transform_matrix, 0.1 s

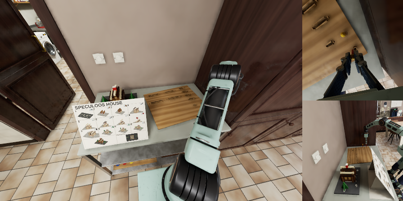R 508 -453 103, 2 -1 -100, -14 -99 0, 12. Base. Camera 0 121 693, 71 -11 -70, -16 -99 0
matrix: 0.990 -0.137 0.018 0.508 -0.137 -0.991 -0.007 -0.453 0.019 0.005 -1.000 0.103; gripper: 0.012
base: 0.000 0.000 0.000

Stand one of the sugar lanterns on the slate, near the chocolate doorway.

matrix: 0.989 -0.146 0.009 0.516 -0.146 -0.989 -0.006 -0.409 0.010 0.005 -1.000 0.111; gripper: 0.008
